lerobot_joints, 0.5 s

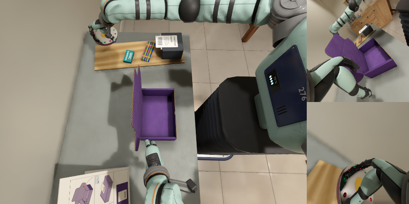R joints 64 36 -28 45 51 -74 51, 705 -355 939, 0 -5 -100, 95 -32 2, 81, tips 14 -22 98, 18 96 100, 3 100 101. L joints 55 71 -49 115 112 -66 -3, 442 179 993, 1 0 -100, -34 94 0, 60, tips 13 -3 105, 18 -75 105, 4 -76 105. Torso joints 281. Base. Camera 445 182 1533, 1 -33 -94, -100 -3 0
{"right_j1.pos": 63.9, "right_j2.pos": 35.7, "right_j3.pos": -28.4, "right_j4.pos": 44.5, "right_j5.pos": 50.5, "right_j6.pos": -73.6, "right_j7.pos": 50.8, "right_grip.pos": 100, "right_thumb_x.pos": 13.8, "right_thumb_y.pos": -21.8, "right_thumb_z.pos": 97.5, "right_index_x.pos": 17.8, "right_index_y.pos": 96.2, "right_index_z.pos": 100.4, "right_middle_x.pos": 2.7, "right_middle_y.pos": 100.1, "right_middle_z.pos": 100.6, "left_j1.pos": 55.4, "left_j2.pos": 71.2, "left_j3.pos": -49.4, "left_j4.pos": 114.7, "left_j5.pos": 112.2, "left_j6.pos": -65.5, "left_j7.pos": -2.6, "left_grip.pos": 75, "left_thumb_x.pos": 13.0, "left_thumb_y.pos": -2.9, "left_thumb_z.pos": 104.7, "left_index_x.pos": 18.0, "left_index_y.pos": -75.2, "left_index_z.pos": 105.2, "left_middle_x.pos": 3.7, "left_middle_y.pos": -76.0, "left_middle_z.pos": 105.2, "t1.pos": 280.9, "forward.pos": 0.0, "left.pos": 0.0, "turn_left.pos": 0.0}

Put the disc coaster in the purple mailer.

{"right_j1.pos": 63.3, "right_j2.pos": 34.0, "right_j3.pos": -25.1, "right_j4.pos": 43.1, "right_j5.pos": 47.4, "right_j6.pos": -73.1, "right_j7.pos": 49.2, "right_grip.pos": 100, "right_thumb_x.pos": 11.7, "right_thumb_y.pos": -0.8, "right_thumb_z.pos": 104.5, "right_index_x.pos": 17.8, "right_index_y.pos": 87.9, "right_index_z.pos": 103.5, "right_middle_x.pos": 3.7, "right_middle_y.pos": 87.1, "right_middle_z.pos": 103.6, "left_j1.pos": 55.1, "left_j2.pos": 70.5, "left_j3.pos": -49.7, "left_j4.pos": 113.6, "left_j5.pos": 112.6, "left_j6.pos": -65.7, "left_j7.pos": -3.3, "left_grip.pos": 75, "left_thumb_x.pos": 13.2, "left_thumb_y.pos": -2.9, "left_thumb_z.pos": 104.7, "left_index_x.pos": 18.1, "left_index_y.pos": -75.4, "left_index_z.pos": 105.2, "left_middle_x.pos": 3.7, "left_middle_y.pos": -76.2, "left_middle_z.pos": 105.2, "t1.pos": 285.4, "forward.pos": 0.0, "left.pos": 0.0, "turn_left.pos": 0.0}
